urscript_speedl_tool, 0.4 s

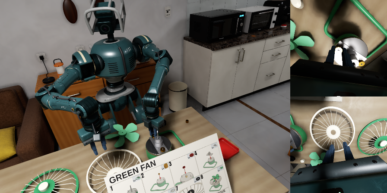R -233 562 539, 0 100 0, -79 0 -61, 28. L -12 665 715, 0 100 0, 69 0 -73, 22. Base. Camera 759, -4 52 85, 100 9 0

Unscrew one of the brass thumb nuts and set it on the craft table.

speedl(in_tool([0.000, 0.000, 0.000, 0.00, 0.00, 0.00]), a=5) # right
rq_move(190) # right
speedl(in_tool([-0.001, -0.001, 0.000, 0.01, 0.00, 2.01]), a=5) # left
rq_move(170) # left
set_base([0.000, 0.000, 0.000])
